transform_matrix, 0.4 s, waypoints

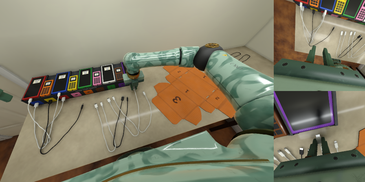R 514 -98 791, 2 -1 -100, 0 -100 1, 15. L 411 330 1035, 1 0 -100, 0 -100 0, 25. Base. Camera 175 -20 1267, 54 -16 -83, -28 -96 0
right matrix: 1.000 -0.005 0.020 0.514 -0.005 -1.000 -0.006 -0.098 0.020 0.005 -1.000 0.791; gripper: 0.015
left matrix: 1.000 -0.001 0.006 0.411 -0.001 -1.000 -0.003 0.330 0.006 0.003 -1.000 1.035; gripper: 0.025
base: 0.000 0.000 0.000

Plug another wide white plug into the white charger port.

right matrix: 1.000 -0.005 0.020 0.527 -0.005 -1.000 -0.006 -0.102 0.020 0.006 -1.000 0.793; gripper: 0.008
left matrix: 1.000 -0.002 0.006 0.411 -0.002 -1.000 -0.003 0.330 0.006 0.003 -1.000 1.035
